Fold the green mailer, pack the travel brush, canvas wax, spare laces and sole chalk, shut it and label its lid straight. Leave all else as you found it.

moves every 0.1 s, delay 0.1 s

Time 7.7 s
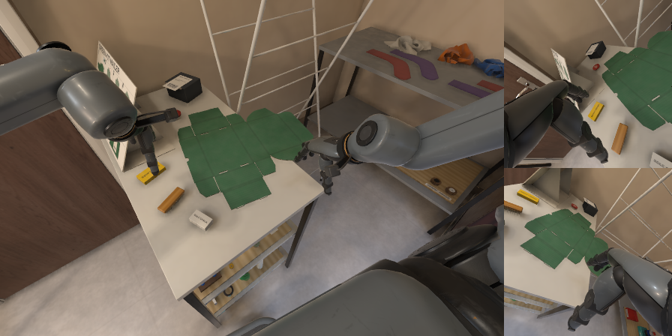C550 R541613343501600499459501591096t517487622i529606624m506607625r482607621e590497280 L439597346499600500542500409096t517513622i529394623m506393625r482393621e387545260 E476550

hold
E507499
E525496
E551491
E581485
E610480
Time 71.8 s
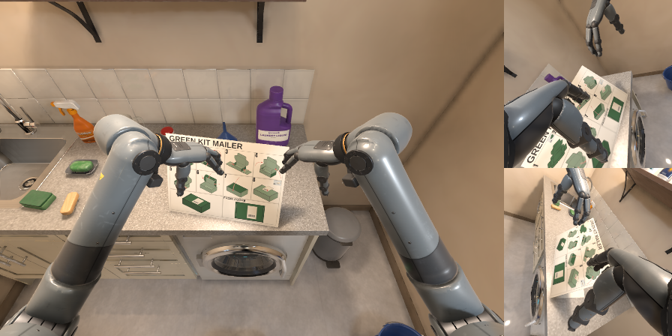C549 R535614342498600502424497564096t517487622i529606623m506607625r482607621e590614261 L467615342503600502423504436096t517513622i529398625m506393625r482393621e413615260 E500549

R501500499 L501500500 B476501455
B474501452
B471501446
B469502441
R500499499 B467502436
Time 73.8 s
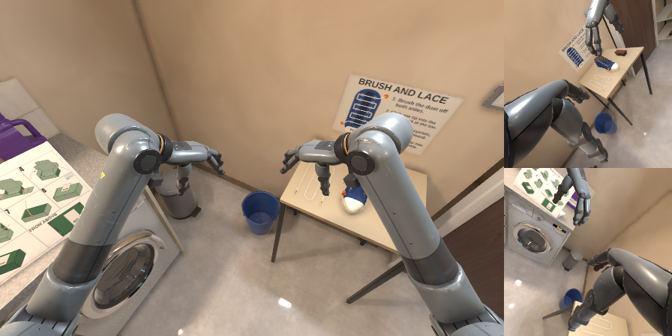C549 R535614342497600502424496564096t517487622i529606623m506607625r482607621e588614266 L467615343503600502423503436096t517513622i529398625m506393625r482393621e411615261 E500549

B458504420
B459504423
B460504427
B462503430
B463503432
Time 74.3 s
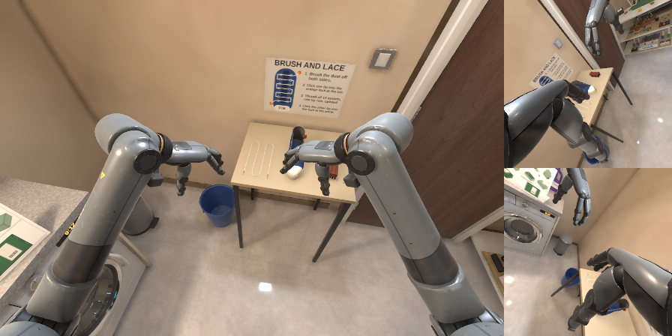C549 R535614342497600502424496564096t517487622i529606623m506607625r482607621e589614261 L467615342503600502423503436096t517513622i529398625m506393625r482393621e413615261 E500549

B466503436
B467503438
B470503444
R499500501 L499500500 B472502449
B474502455
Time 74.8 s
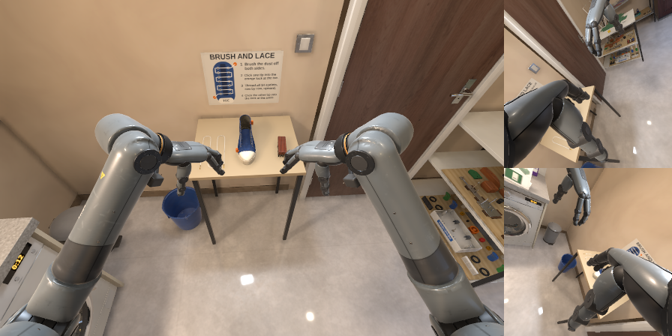C549 R535614342497600502424496564096t517487622i529606623m506607625r482607621e589614261 L467615342503600502423504436096t517513622i529398625m506393625r482393621e413615261 E500549

B476502460
B479502464
B482501470
R499501501 L499500501500499500500 B485501476
B488501480
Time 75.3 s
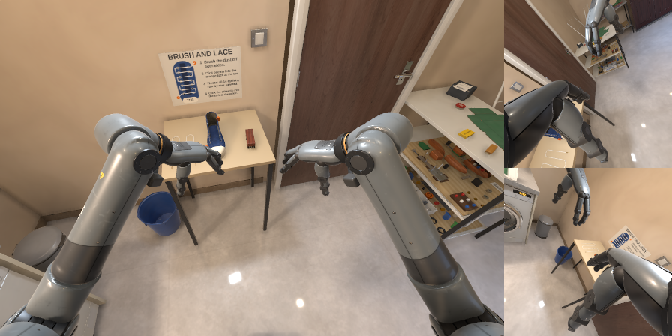C549 R535614342497600502424496564096t517487622i529606623m506607625r482607621e590614261 L467614343503600502423504436096t517513622i529398625m506393625r482393621e413615261 E500549

B491501483
R499500501 L499501501 B494501488
B497501493
B500501496
B504501495
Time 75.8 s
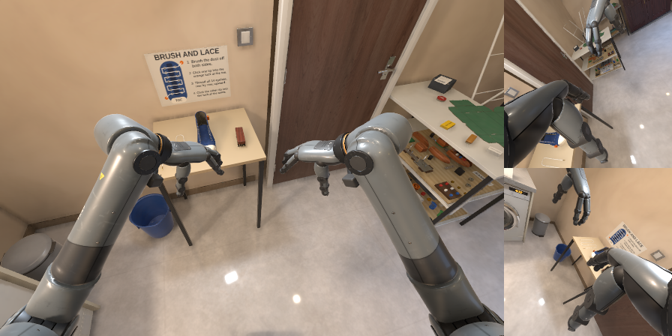C549 R535614342497600502424496564096t517487622i529606623m506607625r482607621e590614261 L467615343503600502423504436096t517513622i529398625m506393625r482393621e413615261 E500549

B509501491
B513501486
B518501480
B523500475
B527500471
